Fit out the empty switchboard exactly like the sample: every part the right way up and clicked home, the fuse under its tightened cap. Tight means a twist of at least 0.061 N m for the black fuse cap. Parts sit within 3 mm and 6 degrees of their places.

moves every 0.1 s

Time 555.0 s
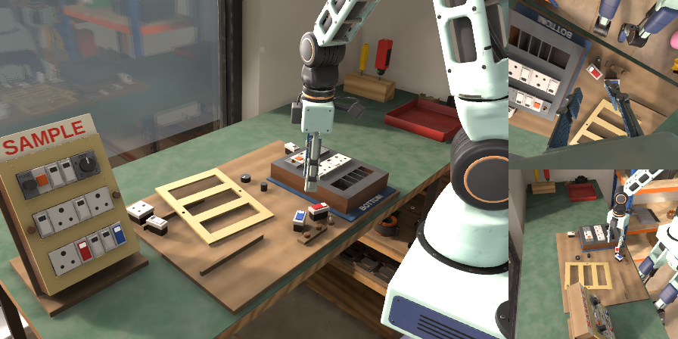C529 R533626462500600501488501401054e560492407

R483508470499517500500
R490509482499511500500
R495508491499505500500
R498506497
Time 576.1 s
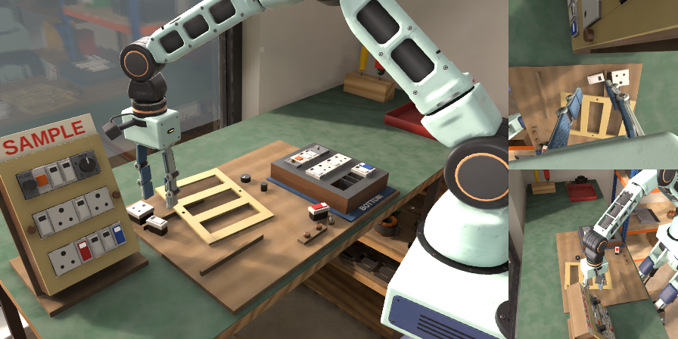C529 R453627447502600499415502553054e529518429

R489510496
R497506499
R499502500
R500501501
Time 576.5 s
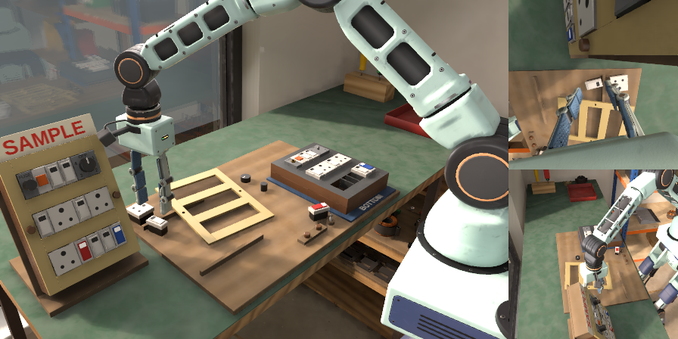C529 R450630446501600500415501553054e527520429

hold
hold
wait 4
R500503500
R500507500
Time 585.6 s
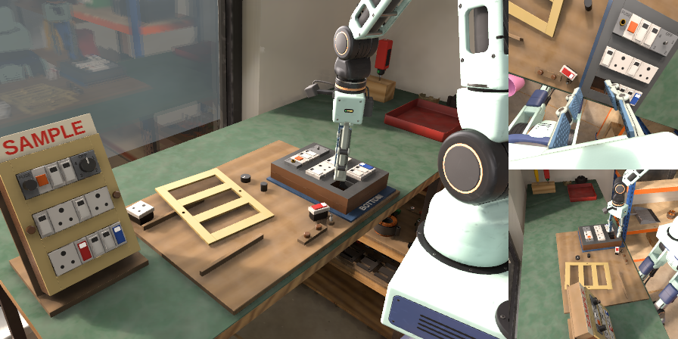C529 R551625474500600500525500597054e576491418

R479502478500546500500
R480502479500544500500
R483505481499539501500
R486508485499531501500
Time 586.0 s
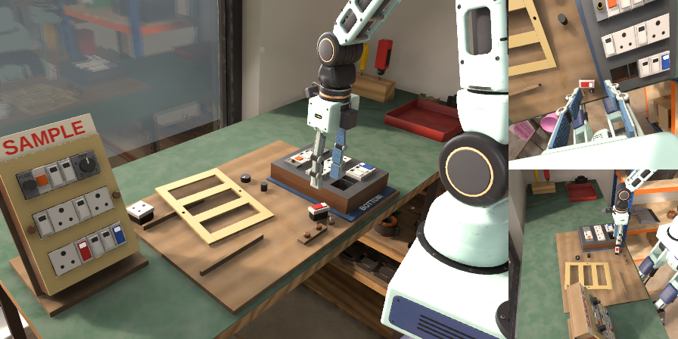C529 R542626465500600499579500561054e572491415

R492510491500519500500
R496509495500510500500
R498506498
R499503500
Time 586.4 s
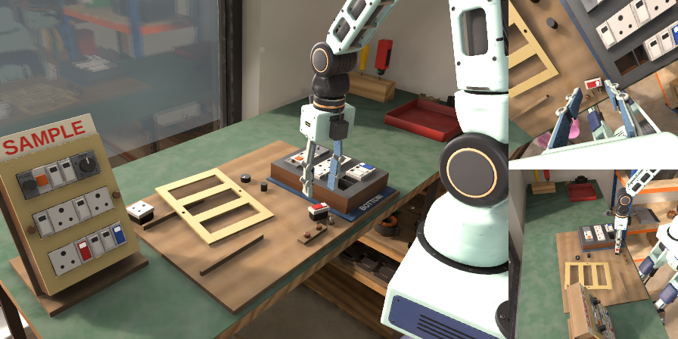C529 R540630462501600499589500545054e570492416

R500501500
hold
hold
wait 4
R500503500
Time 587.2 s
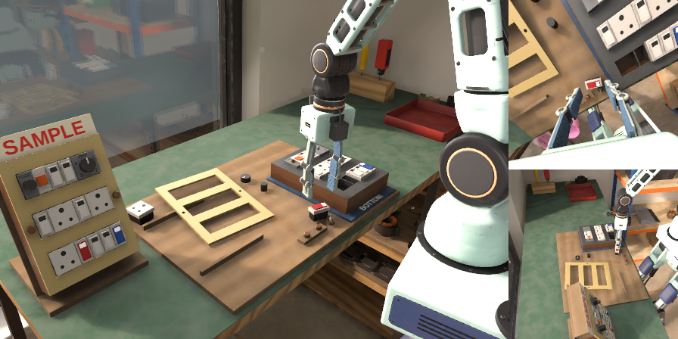C529 R540630462500600499589500545054e570492416

R500507500
R500514500
R500519501
R500520501
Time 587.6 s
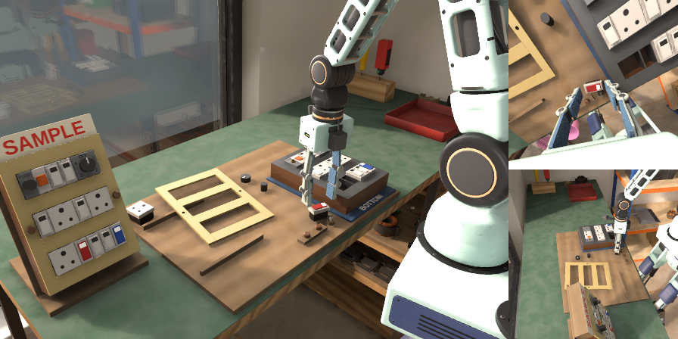C529 R540637462501600499589500545054e567494420

R500516500
R500510500
R500505500
hold
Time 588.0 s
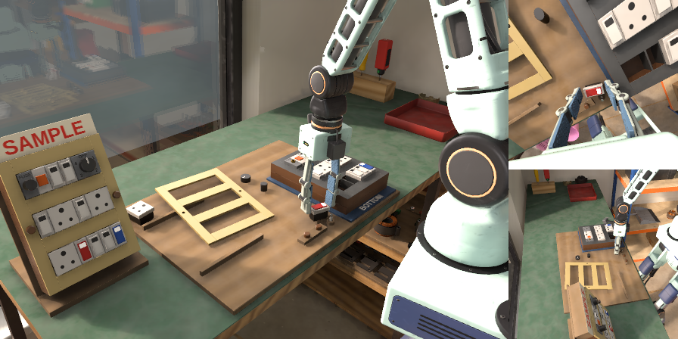C529 R540641462500600499589500545054e564496424

hold
R500500500500500500482
hold
hold
hold
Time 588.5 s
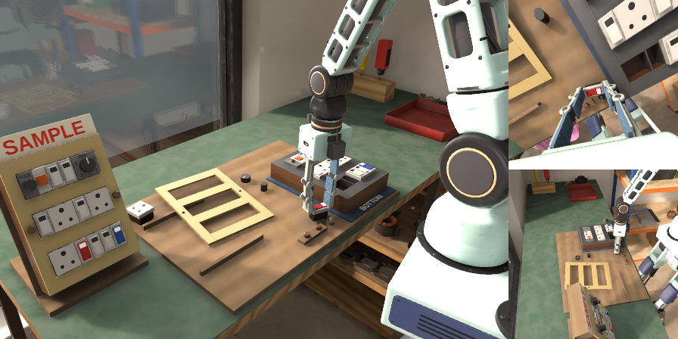C529 R540641462500600499589500545043e564496424

hold
hold
R501499500500500500492
R501496500
R500491500
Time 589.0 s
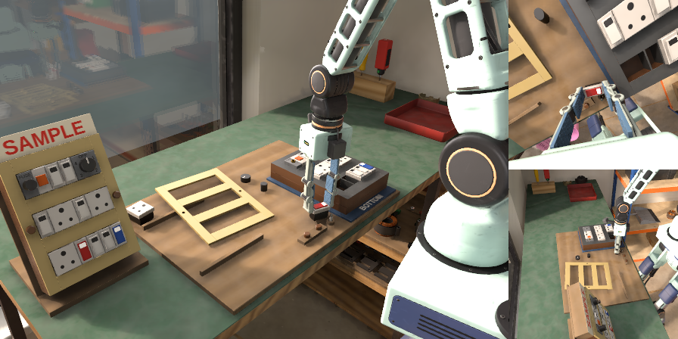C529 R540640462500600499589500545043e565495423

R500481500
R500471500
R501465500500498500500
R502465502500494500500
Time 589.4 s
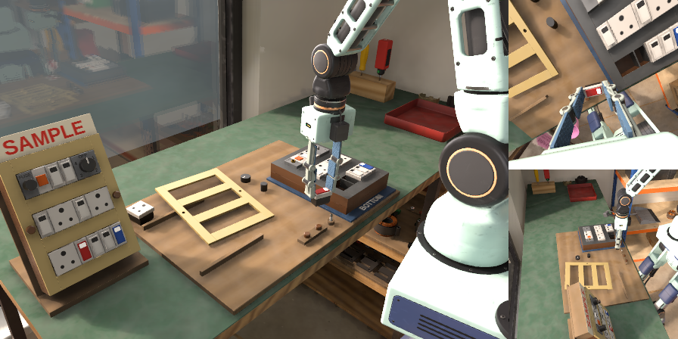C529 R540628462500600500589500546043e571491415

R506474507500484500500
R510484511500474499500
R513494514500466499500
R515499517500461500500
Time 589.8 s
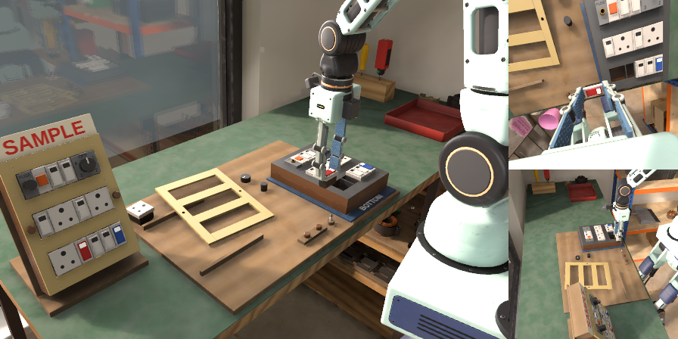C529 R543620466500600500572500570043e575490411

R517501518500458500500
R517501518500457499500
R516501518500457499500
R516501518500457500500
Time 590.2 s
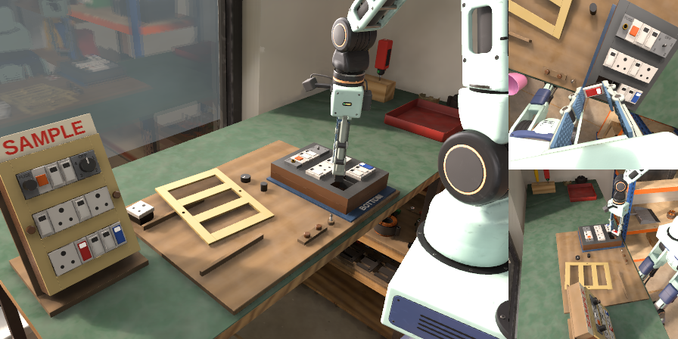C529 R551621474500600499508501600043e577491416

R516501518501457500500
R516501517501458500500
R514502515501462500500
R512503513500468500500
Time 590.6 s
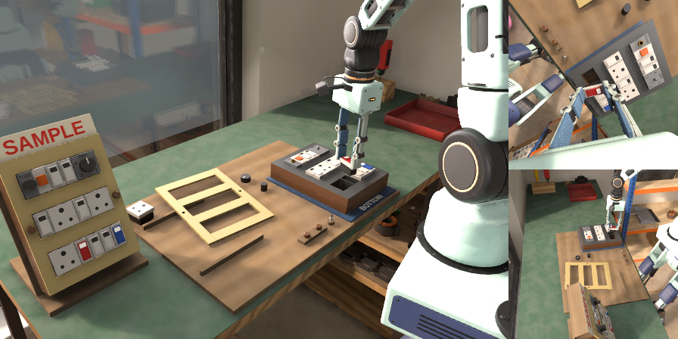C529 R558621482500600499448501586043e579492420

R508504509500478499500
R504504505501488500500
R502503502501495500500
R501502500
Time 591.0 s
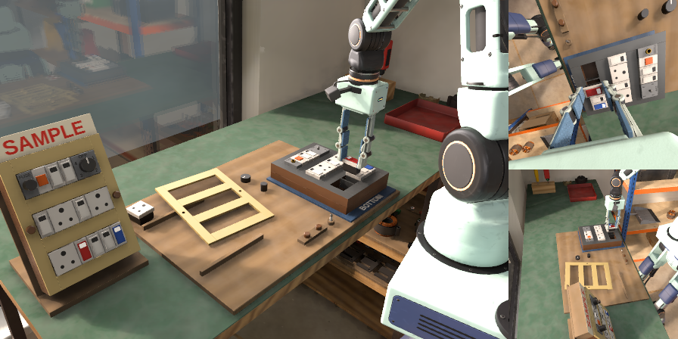C529 R561623484500600500430500572043e580492423

hold
hold
hold
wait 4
R500502500
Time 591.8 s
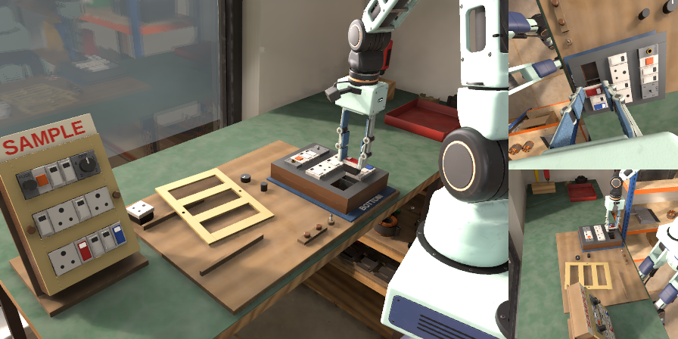C529 R561623484500600500430500572043e579493423

R500504500
R500507500
R500510500
R499514500
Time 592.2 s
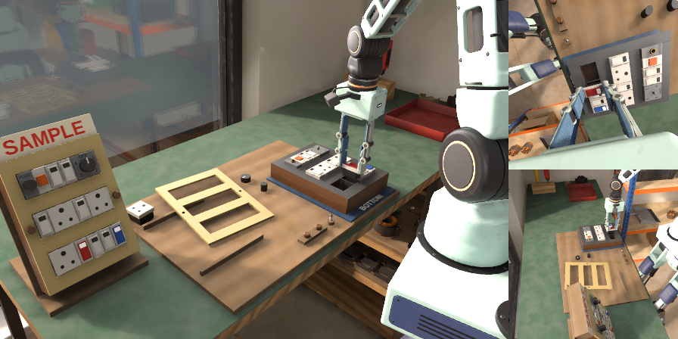C529 R561627484500600500430501572043e579493425

R499517500
R500519500
R500517500
R500514500
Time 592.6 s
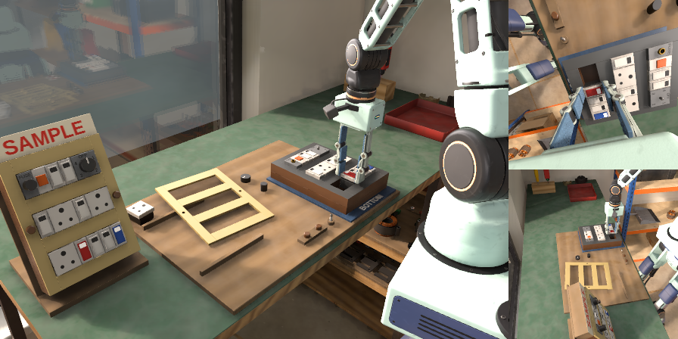C529 R561633484500600500430500572043e578495430

R500512500
hold
hold
R500504500
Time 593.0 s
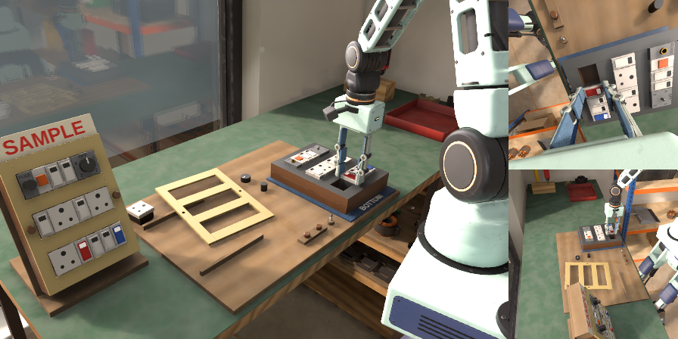C529 R561634484501600500430500572043e577496431

R500500500
R500499500
R500499500499500500511
hold
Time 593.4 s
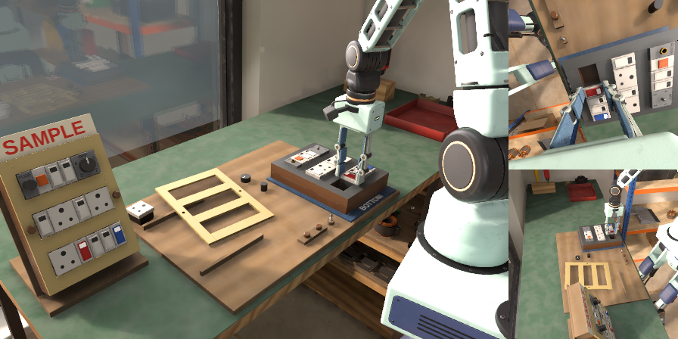C529 R561634484500600499430501572045e578496431

hold
hold
hold
R500497500
R500493500
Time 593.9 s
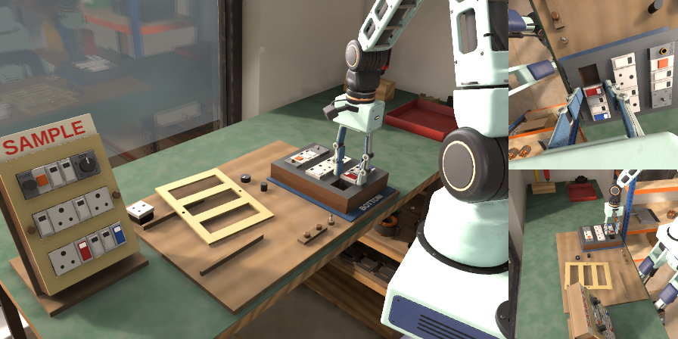C529 R561634484500600499430501572054e578496431

R498486499
R494480498500502500500
R482481496500506500500
R469486493500510500500
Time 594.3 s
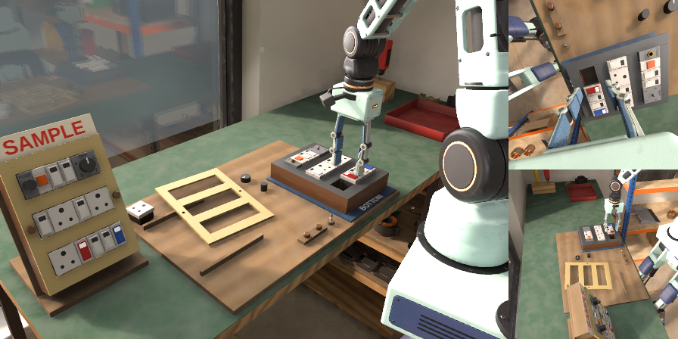C529 R558627483500600499432501574054e578493425

R455493490500515500500
R445498487500518500500
R441501486500520500500
R442502487500520501500
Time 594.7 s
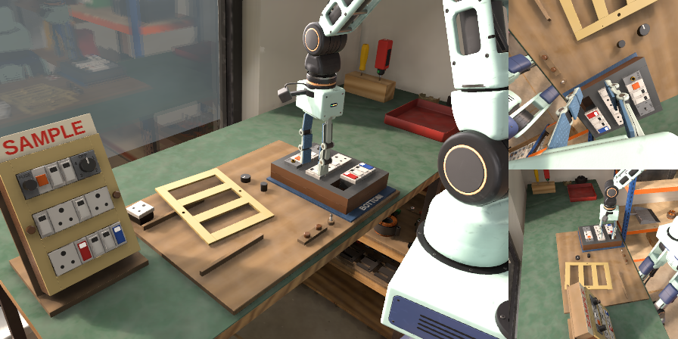C529 R534624479501600500455501589054e569494424

R441501486500520501500
R442501486500520501500
R441501486500520501500
R441501486500520501500
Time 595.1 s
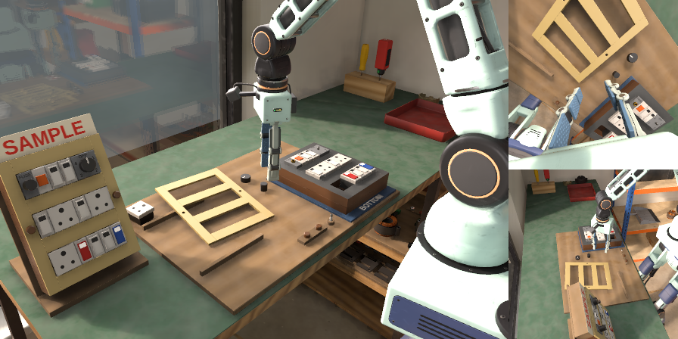C529 R508624473501600500484501599054e557499426

R442501487500520501500
R442501486500520501500
R442501486500519501500
R442501486500519501500
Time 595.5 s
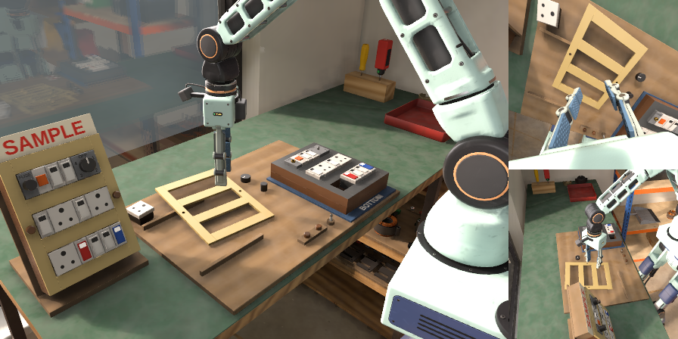C529 R482625468501600500514500599054e542506426

R441501487500520501500
R441501486500520501500
R443502486500520501500
R444502487500519501500
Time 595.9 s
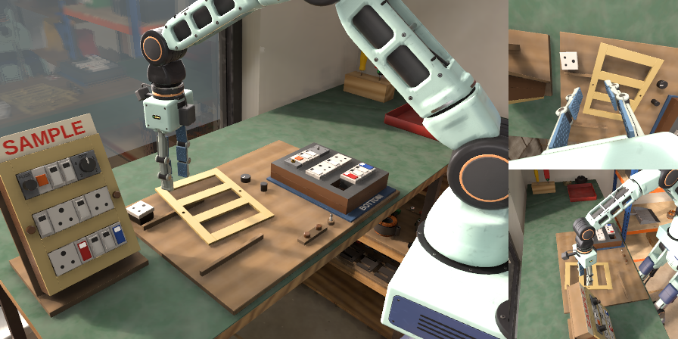C529 R460625463501600499540500592054e526518424

R452505489500516501500
R462509491500513501500
R477510495501508501500
R489510499501503501500
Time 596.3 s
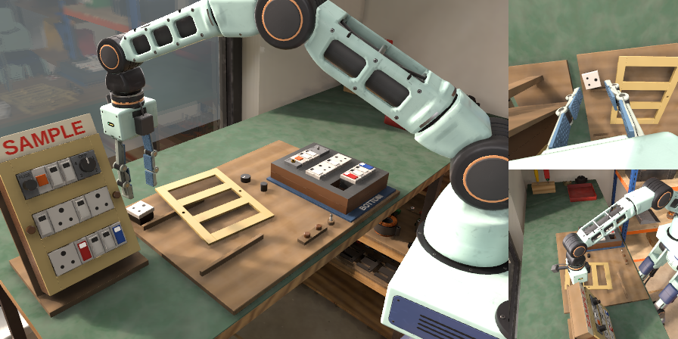C529 R440629458502600499560499580054e514532423

R497506500
R500503500
hold
R500500500
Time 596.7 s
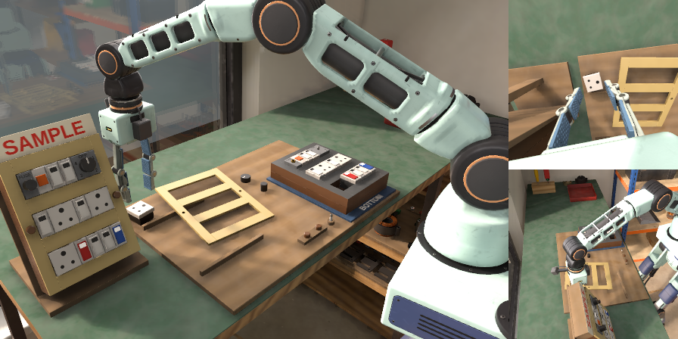C529 R439631458501600500561500580054e514533423

hold
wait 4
R500503500
R500507501
R500515501
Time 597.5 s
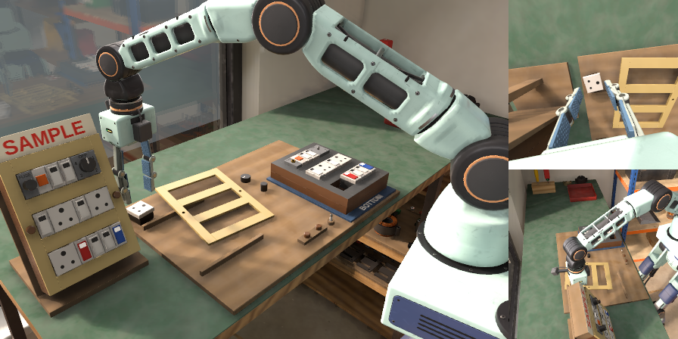C529 R439632459501600500560500580054e514534423

R500519501
R499520500
R500516500
R500510500
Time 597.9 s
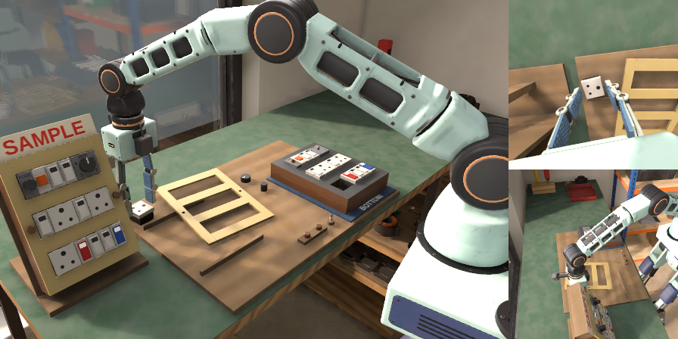C529 R439640459501600500560500580054e512537424

R500504500
R500502500
hold
hold
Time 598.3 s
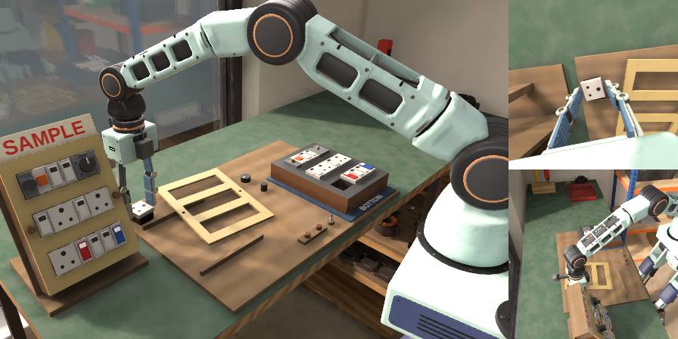C529 R439641459501600500560500580054e512538424

hold
R500500500500501500482
hold
hold
hold
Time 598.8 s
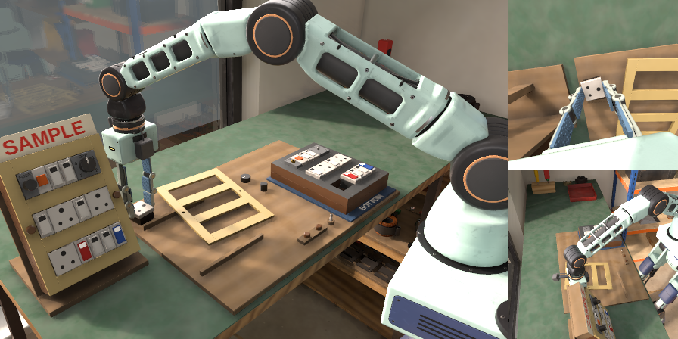C529 R439641459501600500561500579043e512538424

hold
R500500500500499500492
R500498500
R500494500500500500500
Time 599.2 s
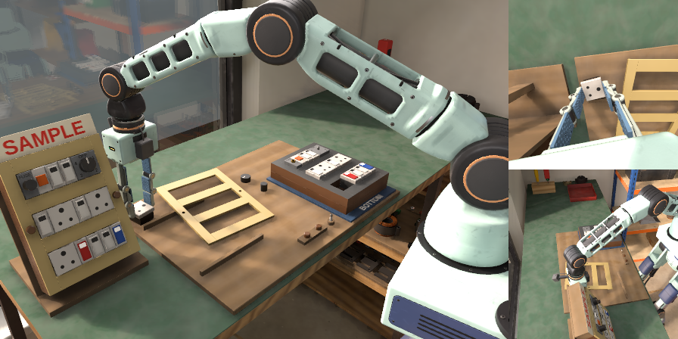C529 R439641459501600500561500580043e512537424

R500484500
R500473500
R502465500
R506463501500498500500
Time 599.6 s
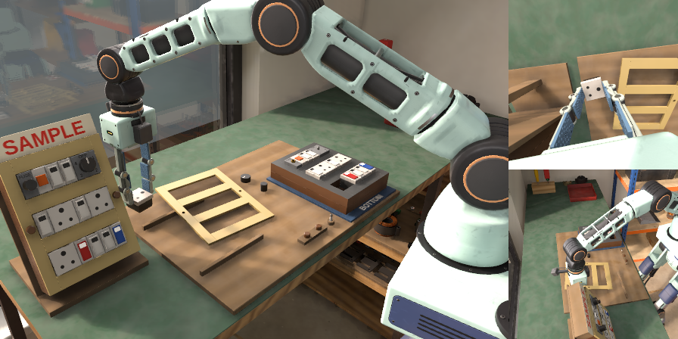C529 R439631459500600500561500579043e514533423

R516468503500494500500
R530478506500489500500
R544488509499485499500
R554496511499482499500
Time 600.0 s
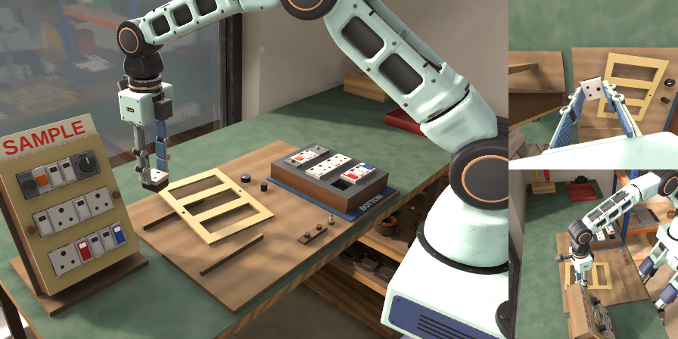C529 R451620461500600500548500588043e524519423

R558500512500480499500
R559500511500479499500
R559500511500479499500
R559501512500479499500
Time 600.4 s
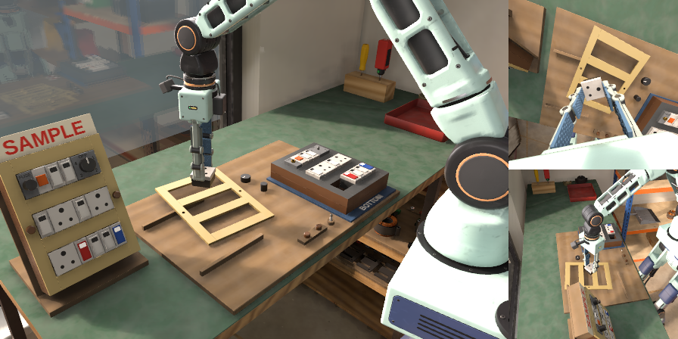C529 R478621465500600500518500598043e541505424

R558501512499479499500
R558500512499480499500
R558500512500480499500
R560501512500479499500
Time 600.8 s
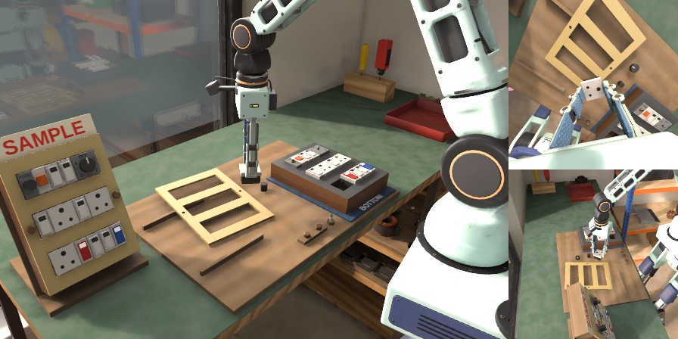C529 R504621470500600500486500599043e557498423

R560501511500479499500
R559500511500479499500
R560500512500479499500
R559501512500479499500
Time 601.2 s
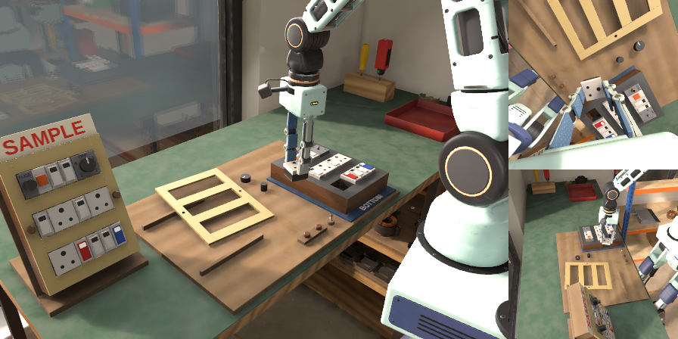C529 R530621474499600499456500590043e570493421

R557502511500479499500
R551502510500482499500
R539502508500486499500
R524504505500491499500
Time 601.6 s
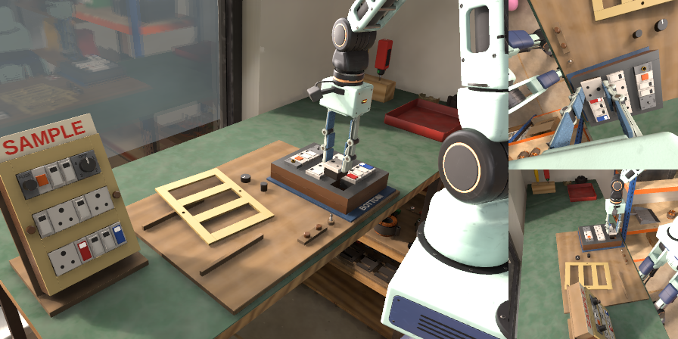C529 R552622478499600499433500574043e578492420

R512504503501495499500
R504503501
hold
R499501500
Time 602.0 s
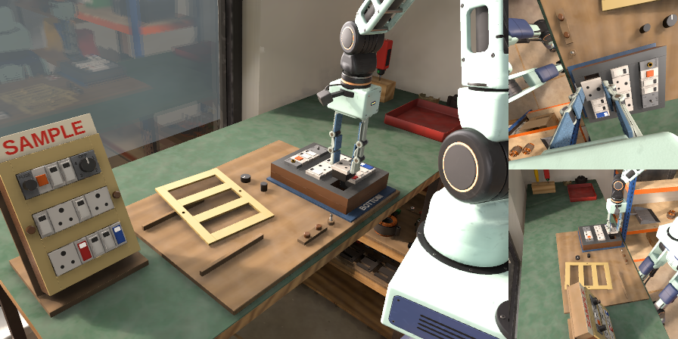C529 R555623479500600500430500571043e578492420

hold
hold
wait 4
R500501500
R500503499
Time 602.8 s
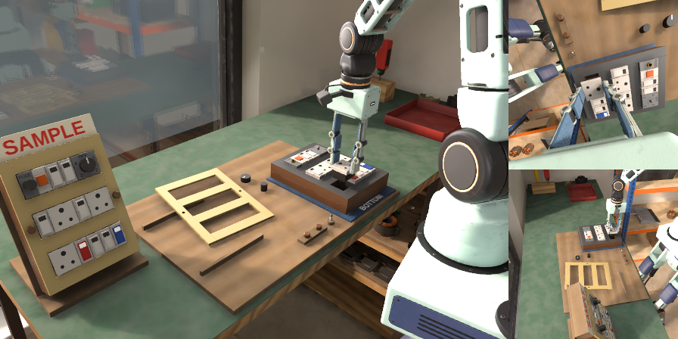C529 R555624479500600500430500571043e578492421

R500507499
R500510500
R500514500
R500517500
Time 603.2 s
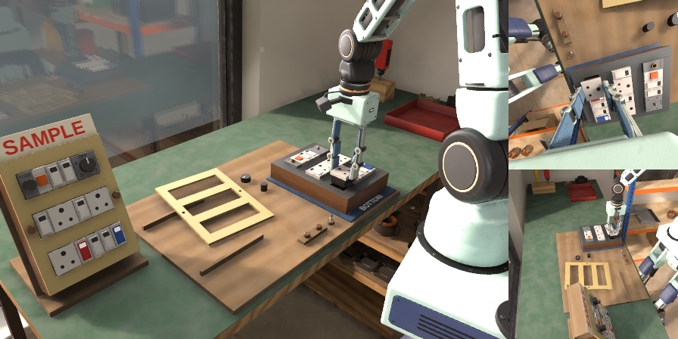C529 R555628479500600499430501571043e577493424

R500518500
R500516500
R500512500
R500507500
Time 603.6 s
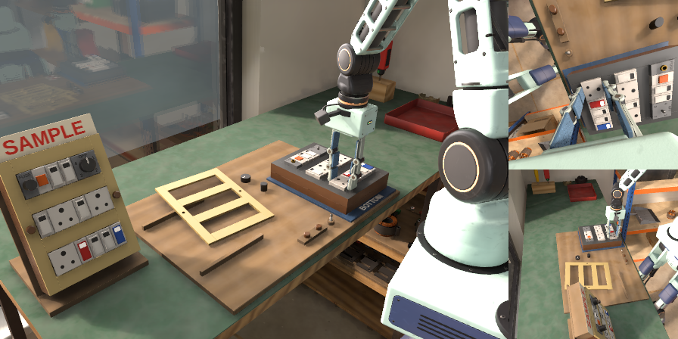C529 R555634478500600499430500571043e576495428

R500507500
hold
hold
R500503500
R500500500
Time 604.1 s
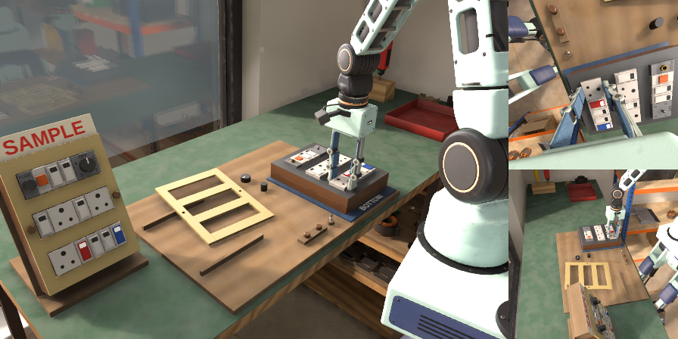C529 R555634478500600499430501571043e576495428

hold
R500499500500500500511
hold
hold
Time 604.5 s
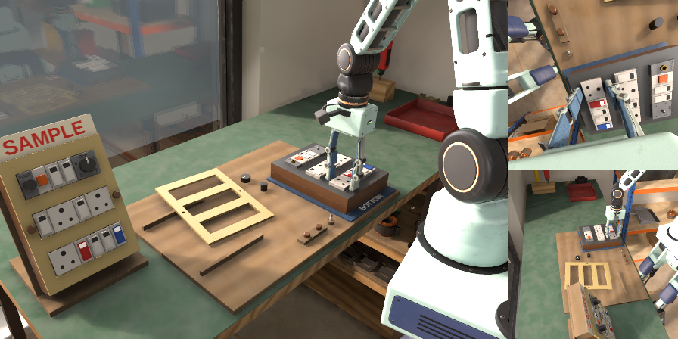C529 R555634479500600499430501571054e576495428

R500500500
hold
R500497500
R500493500
R498486500
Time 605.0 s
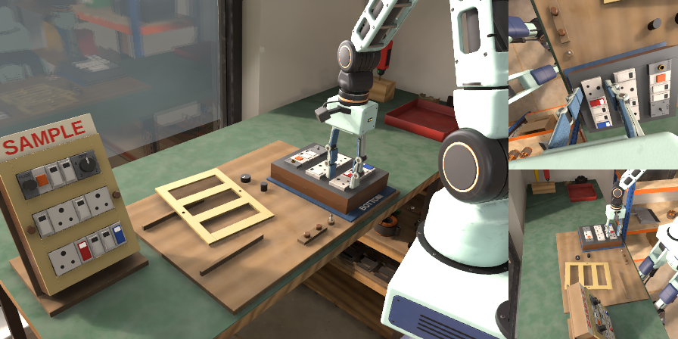C529 R555632478500600499430501571054e576494427

R495480499500501500540
R483481497500501500540
R470485495500501501540
R456493493500502501540
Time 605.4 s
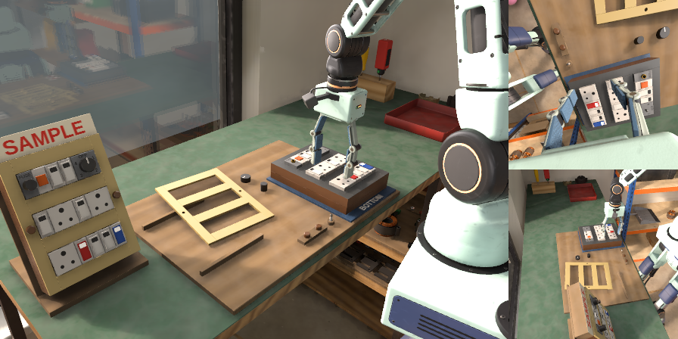C529 R545624477499600500431500573086e576492422

R447498491501502501530
R442501490501502501500
R442501490501502502500
R442502490501503502500
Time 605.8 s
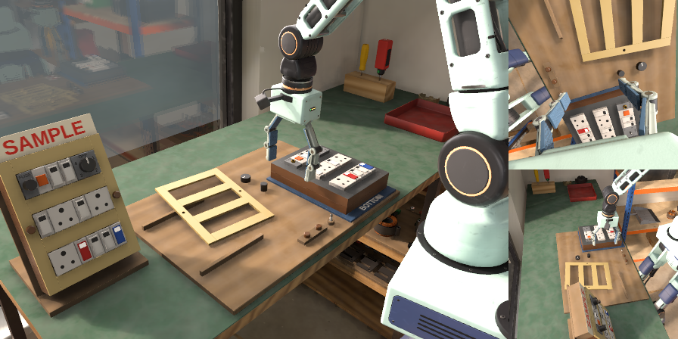C529 R520624474498600501434498575109e567495424

R441502490501503502500
R440501490501502502500
R442501490501502502500
R442501490501502502500
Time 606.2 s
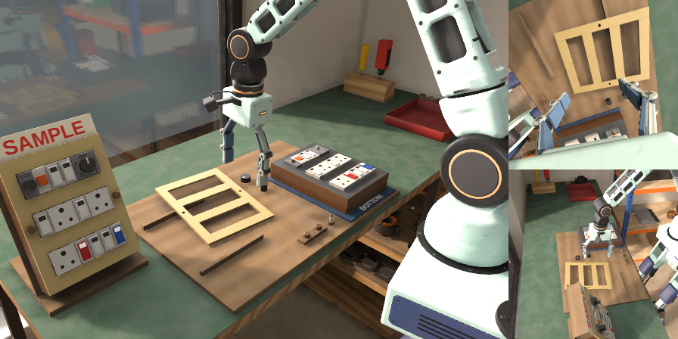C529 R494625470497600503437496578109e554500427

R443503491501502502500
R451507492501502502500
R460512493501502502500
R476518496
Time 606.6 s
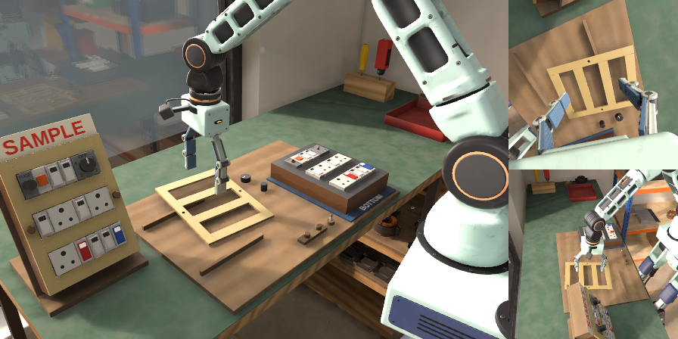C529 R474629467496600504439494579109e541508429

R489522499
R497520500
R500514500
R500507500
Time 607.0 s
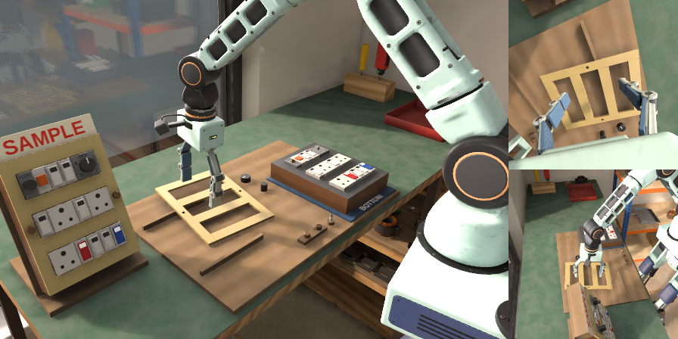C529 R472637467496600504439494579109e537512431

R500503500
hold
hold
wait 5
R500503500
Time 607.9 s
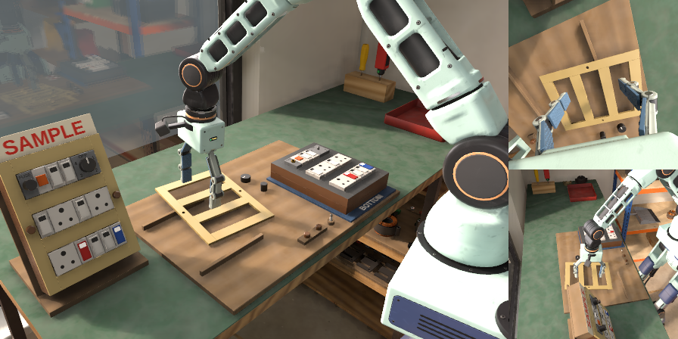C529 R472637467495600504439494579109e537512431

R500506500
R500512500
R499516500
R500515500
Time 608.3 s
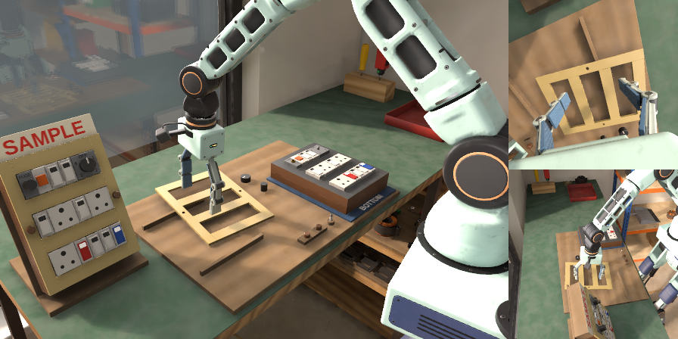C529 R472642467495600504439494579109e535515432

R500512500
R500508500
R500504500
hold
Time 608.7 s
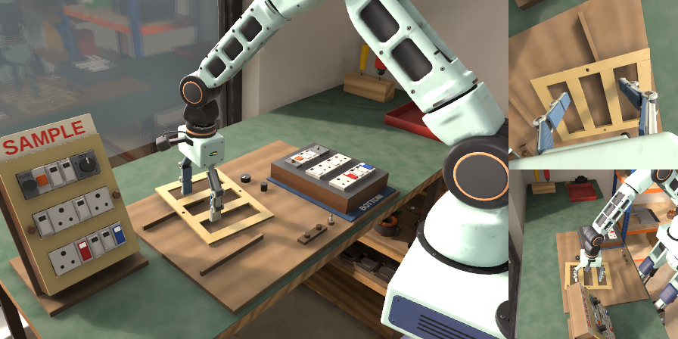C529 R472646467495600504439494579109e533516433

hold
R500500500500500500481
hold
hold
hold
